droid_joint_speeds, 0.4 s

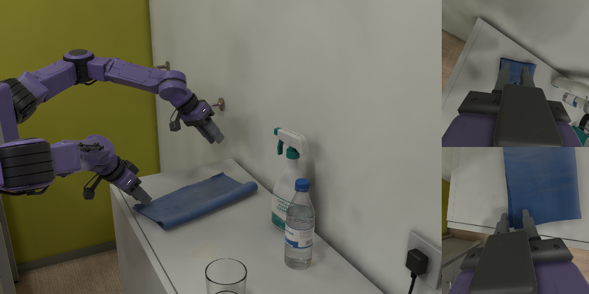R joints 96 -18 69 84 50 56 -130, 390 278 42, 35 46 -82, 79 -61 0, 31. L joints 136 83 42 106 47 73 -114, 556 487 145, 53 23 -82, 75 -58 32, 26. Torso joints 758. Camera 851 -868 725, -18 90 -40, 98 20 -1

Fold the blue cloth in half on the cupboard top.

[-0.04, -0.02, -0.05, -0.03, -0.04, -0.04, 0.04, 0.67, 0.00, 0.00, 0.00, 0.00, 0.00, 0.00, 0.00, 0.72, 0.000]
